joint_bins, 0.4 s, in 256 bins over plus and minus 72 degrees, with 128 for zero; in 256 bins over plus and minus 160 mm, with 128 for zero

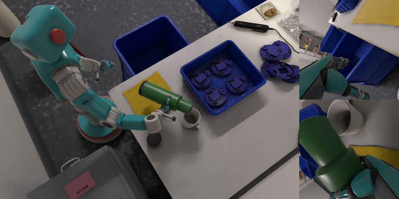R joints 18 30 44 91 64 -91 111, 368 -352 140, 83 55 3, 14 -16 -98, 63, tips 9 -5 81, 13 73 80, 3 73 82, -8 72 80, -19 70 66. L joints 8 10 -67 132 -30 -106 55, 206 -19 36, 0 0 -100, -100 0 0, 63, tips 10 8 81, 14 -69 82, 3 -70 83, -8 -70 80, -19 -69 68. Torso joints 304. Camera 133 -542 1021, 17 26 -95, 84 -54 0

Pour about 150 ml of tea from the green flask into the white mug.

130 130 128 126 130 124 133 215 128 128 128 128 128 128 128 128 128 128 128 128 128 128 128 128 128 128 128 128 128 128 255 128 128 128 128 128 128 128 128 128 128 128 128 128 128 128 128
